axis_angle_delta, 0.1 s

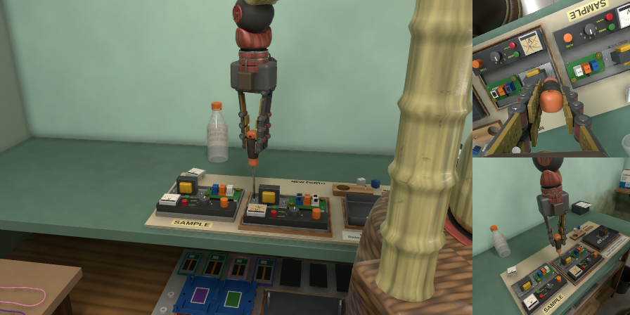R 586 170 1059, 0 -1 -100, 65 76 -1, 26. Base. Camera -277 392 1375, 91 -19 -37, -21 -98 -1

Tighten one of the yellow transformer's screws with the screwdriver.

position: -0.1 0.0 -0.4; rotation: 0.02 -0.01 1.00 17.5; gripper: 1.6
base: 0.0 0.0 0.0
